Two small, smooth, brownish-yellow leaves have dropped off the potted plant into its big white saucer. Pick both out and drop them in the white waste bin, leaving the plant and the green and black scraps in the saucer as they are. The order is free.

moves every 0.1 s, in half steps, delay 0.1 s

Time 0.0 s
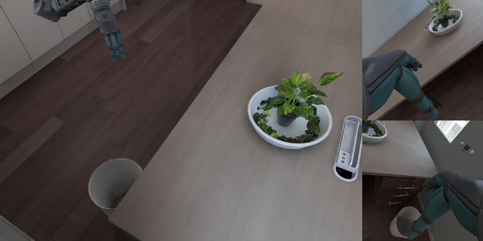C550 R436643460500600500538500407096t515488623i521606624m504606625r487607622e354632523 L518636557499600499419500558096t515512623i521394624m504394625r487393622e531613654

hold
Rm500498500
Ri498500500m500481499r500489501
Ri496500500m500456485r500458494
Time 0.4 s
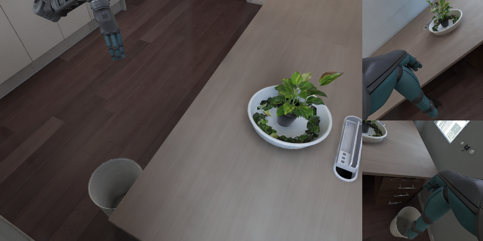C550 R436643460500600500538500407096t515488623i521606624m504605625r487606622e354632523 L518636557499600499419500558096t515512623i521394624m504394625r487393622e531613654

Ri495500500m502445462r502437467
Rm502458456r503449447
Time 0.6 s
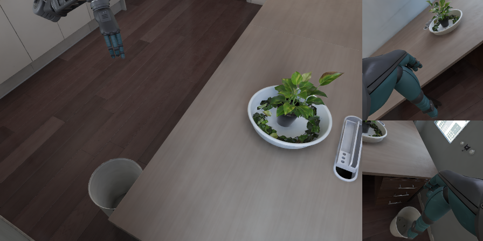C550 R436643460500600500538500407086t515488623i518605624m504573618r487578620e354632523 L518636557499600499419500558096t515512623i521394624m504394625r487393622e531613654

Ri498500500m502482469r502477457
Rr501496479
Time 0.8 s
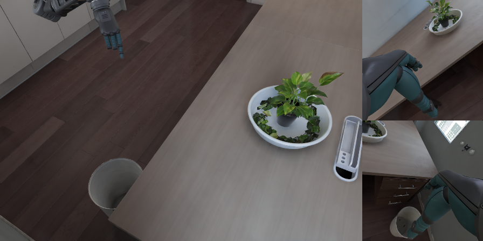C550 R436643460500600500538500407072t515488623i516604624m506545585r490540581e354632523 L518636557499600499419500558096t515512623i521394624m504394625r487393622e531613654

Rm500499494r500499493
Rt500501500i500499500m500500495r500500495
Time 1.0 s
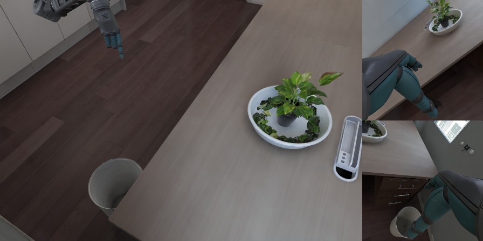C550 R436643460500600500538500407072t515488623i516605624m506544579r490540571e354632523 L518636557499600499419500558096t515512623i521394624m504394625r487393622e531613654

R513496498499502497500t500512501i500489501
R531490497499506490500t500514501i500488501
